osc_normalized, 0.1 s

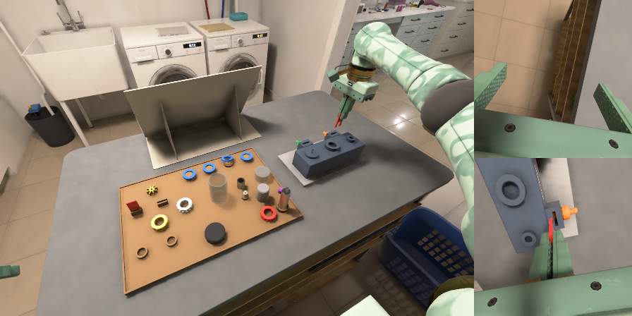R 547 -590 155, 1 1 -100, 100 1 1, 3. L 475 363 80, 42 0 -91, 0 -100 0, 110. Base. Head -25 44. Camera 161 -35 525, 65 -30 -70, -42 -91 0

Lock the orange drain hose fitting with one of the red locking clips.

[0.001, -0.002, -0.014, 0.000, 0.000, 0.000, 0.99, 0.000, 0.000, 0.000, 0.000, 0.000, 0.000, -1.00, 0.000, 0.000, 0.000, 0.000, 0.000]
